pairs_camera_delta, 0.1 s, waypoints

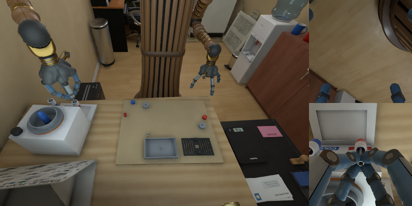R -400 -42 684, -4 65 76, 68 57 -45, 8, tips 0 -14 179, 15 0 178, 0 14 179, -14 1 179. L 394 -151 1121, 7 64 76, -97 21 -9, 195, tips 0 110 179, 110 0 179, 0 -110 179, -110 0 179. Base. Camera 1492, 4 -65 -76

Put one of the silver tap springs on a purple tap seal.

R: position x=+0 y=+2 z=+2 grip=-8 thumb thumb_x=+0 thumb_y=+5 thumb_z=-2 index index_x=-6 index_y=-1 index_z=-3 middle middle_x=+0 middle_y=-8 middle_z=-4 ring ring_x=+6 ring_y=+1 ring_z=-3 | L: position x=+1 y=+0 z=+0 | base forward=+0 left=+0 turn_left=+0.0
